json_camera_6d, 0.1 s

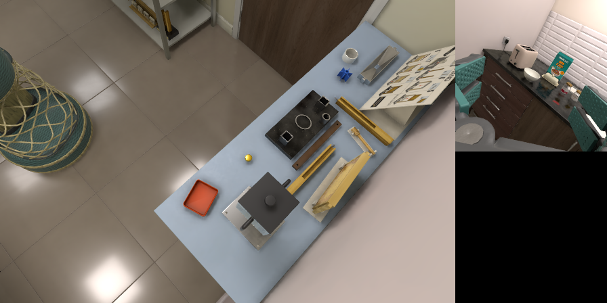R -782 121 668, -22 94 -27, -95 -26 -15, 112. Base. Camera 1091, 5 -33 -94
{"arm": {"position": [-0.782, 0.121, 0.668], "rotation": [0.207, -0.223, -0.953, -0.954, -0.263, -0.146], "gripper": 0.112}, "base": [0.000, 0.000, 0.000]}

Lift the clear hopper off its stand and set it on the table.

{"arm": {"position": [-0.780, 0.122, 0.669], "rotation": [0.209, -0.222, -0.952, -0.953, -0.265, -0.148], "gripper": 0.112}, "base": [0.045, 0.001, 0.033]}
